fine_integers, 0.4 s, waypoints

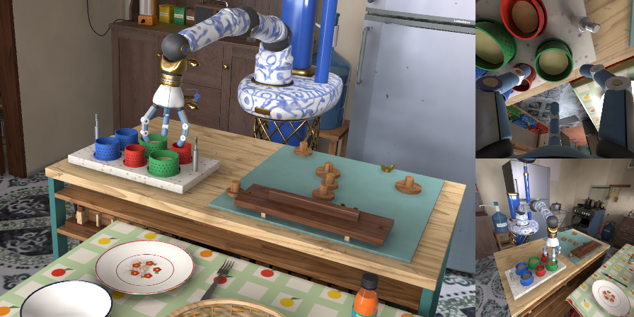R 737 -43 132, 13 -5 -99, 85 52 8, 87, tips 0 -51 147, 45 26 147, -45 26 146. Base. Camera 2034 784 698, -84 -39 -38, -44 90 6
73686,-4275,13227,14808,26162,291,8724,0,-5074,14662,4546,2638,14673,-4470,2570,14616,0,0,0

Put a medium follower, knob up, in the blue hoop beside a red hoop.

72118,1069,18971,15056,25968,963,5284,0,-3241,14662,2882,1677,14675,-2825,1618,14620,2,-1,0
